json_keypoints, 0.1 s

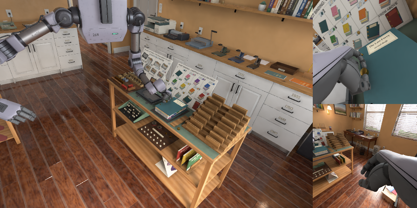R 420 -479 308, -19 49 -85, 81 57 15, 14, tips 15 32 125, 22 62 125, 5 61 126, -11 40 66, -27 37 60. L 264 402 52, -1 0 -100, 36 -93 0, 7, tips 15 -31 108, 22 -62 109, 5 -44 64, -12 -41 57, -27 -38 52. Base. Camera 1247 -357 867, -68 46 -56, 51 86 8
{"right": {"points": [442.9, -538.0, 409.5, 406.6, -488.6, 305.0, 434.2, -469.3, 310.1], "thumb": [14.9, 32.3, 124.6], "index": [21.8, 61.8, 125.4], "middle": [5.0, 61.0, 125.6], "ring": [-11.3, 40.3, 65.5], "little": [-27.0, 37.4, 59.9]}, "left": {"points": [265.4, 402.5, 171.6, 268.7, 389.6, 51.6, 259.1, 414.6, 51.6], "thumb": [15.3, -30.9, 107.9], "index": [22.2, -61.6, 108.7], "middle": [5.0, -43.9, 64.0], "ring": [-11.6, -41.3, 57.1], "little": [-27.4, -38.5, 52.3]}, "base": [0.0, 0.0, 0.000]}

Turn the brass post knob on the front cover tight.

{"right": {"points": [442.0, -538.0, 409.0, 405.8, -488.5, 304.5, 433.3, -469.3, 309.5], "thumb": [14.9, 32.1, 124.7], "index": [21.7, 62.2, 125.7], "ring": [-11.5, 40.3, 65.6], "little": [-27.0, 37.4, 60.0]}, "left": {"points": [263.2, 404.4, 171.6, 261.1, 394.2, 51.6, 264.2, 413.9, 51.5], "thumb": [17.3, -43.9, 101.9], "index": [21.2, -49.6, 102.2], "middle": [5.0, -44.3, 63.4], "ring": [-11.5, -41.7, 56.4], "little": [-27.3, -39.3, 50.9]}, "base": [0.1, 0.1, 0.000]}
